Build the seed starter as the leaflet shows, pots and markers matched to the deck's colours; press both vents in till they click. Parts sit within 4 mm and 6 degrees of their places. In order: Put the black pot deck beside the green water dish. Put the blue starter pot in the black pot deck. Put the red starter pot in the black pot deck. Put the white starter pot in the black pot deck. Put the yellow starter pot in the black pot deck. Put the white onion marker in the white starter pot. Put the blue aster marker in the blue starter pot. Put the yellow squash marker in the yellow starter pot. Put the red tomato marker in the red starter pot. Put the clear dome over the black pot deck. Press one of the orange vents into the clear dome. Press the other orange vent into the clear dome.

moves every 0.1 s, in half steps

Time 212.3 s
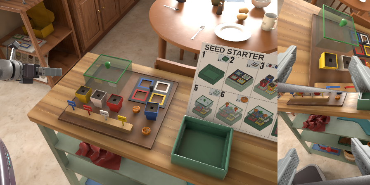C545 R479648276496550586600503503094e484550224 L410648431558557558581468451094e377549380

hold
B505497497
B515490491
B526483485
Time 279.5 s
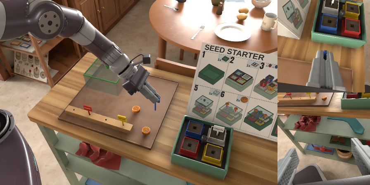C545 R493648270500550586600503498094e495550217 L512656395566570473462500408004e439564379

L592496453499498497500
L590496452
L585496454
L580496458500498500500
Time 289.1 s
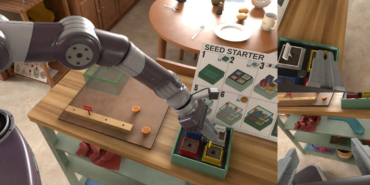C545 R493648270500550586600503498094e495550217 L551656355563573474463500407004e463568357

L513510494500502500500
L523520489
L517526492501502498500
L506528499
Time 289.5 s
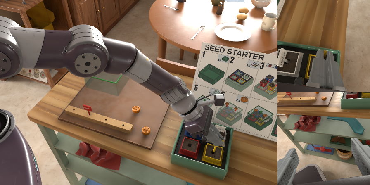C545 R494648270500550586600503498094e495550217 L555661353563573473461500408004e467573356

L496528502
L494528501
L496528502
L499526502
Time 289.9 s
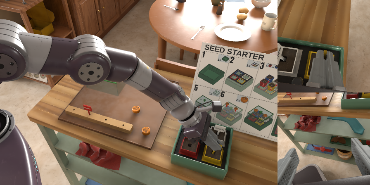C545 R493648270500550586600503498094e495550217 L554668353563573473461500408004e467579357

L499514502
L497502501
hold
hold
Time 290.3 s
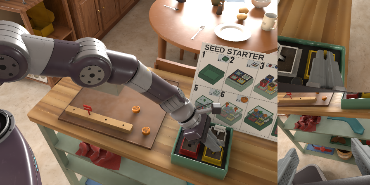C545 R493648270500550586600503498094e495550217 L555669353563573474461500408004e467581357

L497498501500500500520
hold
hold
hold
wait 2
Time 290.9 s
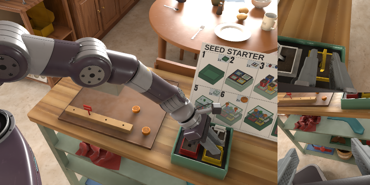C545 R493648270500550586600503498094e495550217 L555669353563573474461500408024e467581357

L491478504
L480456509
L460448520
L438456528
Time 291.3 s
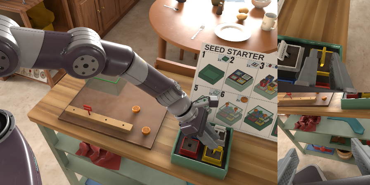C545 R493648270500550587600503498094e495550217 L550662355564573474461501408024e464573357

L420474535
L408492542
L405502547498500499500
L406504546498500499503
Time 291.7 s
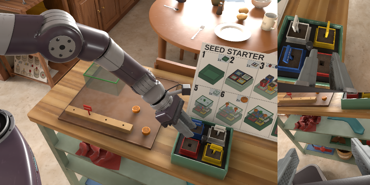C545 R493648270500550586600503498094e495550217 L532659364564572474462501408024e452566362

L405504545
L405504545
L405506545
L406506543500500500504
